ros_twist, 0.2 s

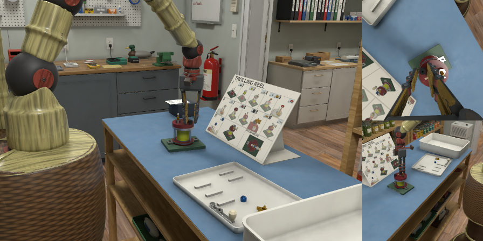R 649 151 131, 0 0 -100, -73 68 0, 26. Camera -143 -969 553, 53 79 -30, 84 -55 2

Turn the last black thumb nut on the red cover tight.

twist: {linear: {x: -0.002, y: 0.002, z: 0.000}, angular: {x: 0.00, y: 0.01, z: 2.04}}
gripper: {position: 0.026}
